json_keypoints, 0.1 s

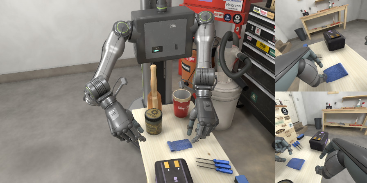R 788 -273 98, 0 57 -82, 100 0 0, 15, tips 18 32 148, 18 79 150, 8 52 88, -12 48 79, -25 46 71. L 794 -68 49, 2 -34 -94, -100 -7 0, 13, tips 18 -34 148, 18 -78 149, 7 -52 88, -12 -48 79, -25 -46 71. Camera 1426 -353 714, -83 10 -55, 16 98 -6
{"right": {"points": [788.8, -341.7, 196.1, 770.7, -273.0, 97.9, 806.1, -272.9, 97.8], "thumb": [17.8, 32.3, 147.9], "index": [17.9, 79.3, 149.5], "middle": [7.6, 51.7, 88.2], "ring": [-11.8, 47.7, 78.9], "little": [-24.9, 46.4, 71.0]}, "left": {"points": [791.7, -27.5, 161.4, 777.7, -69.4, 48.6, 811.0, -67.2, 48.6], "thumb": [18.0, -33.6, 147.8], "index": [18.5, -77.5, 149.1], "middle": [7.1, -52.1, 88.2], "ring": [-11.7, -47.5, 79.0], "little": [-24.9, -46.3, 70.8]}}

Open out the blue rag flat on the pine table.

{"right": {"points": [788.6, -341.7, 196.0, 770.5, -272.9, 97.7, 805.9, -272.8, 97.6], "thumb": [17.2, 32.0, 148.1], "index": [17.6, 79.6, 149.2], "middle": [7.4, 51.6, 89.0], "ring": [-11.9, 47.6, 79.4], "little": [-24.5, 46.5, 71.0]}, "left": {"points": [789.1, -29.2, 153.8, 774.5, -70.8, 41.0, 807.6, -69.1, 40.9], "thumb": [18.0, -33.3, 147.9], "index": [18.2, -77.7, 149.6], "middle": [6.9, -52.0, 88.1], "ring": [-11.8, -47.0, 78.6], "little": [-24.6, -46.2, 71.1]}}
